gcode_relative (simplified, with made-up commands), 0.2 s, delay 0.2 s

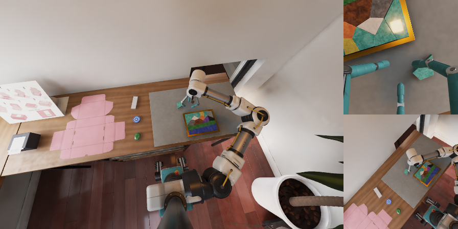R 587 -220 924, -1 5 -100, 73 68 3, 54, tips 0 -33 199, 28 17 200, -29 17 200. Base. Camera 178 -19 1724, 39 -6 -92, -17 -99 0

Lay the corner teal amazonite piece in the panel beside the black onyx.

G91 G1 X5.5 Y8.3 Z-6.8 A-0.4 B-0.1 C-0.5 S53.6
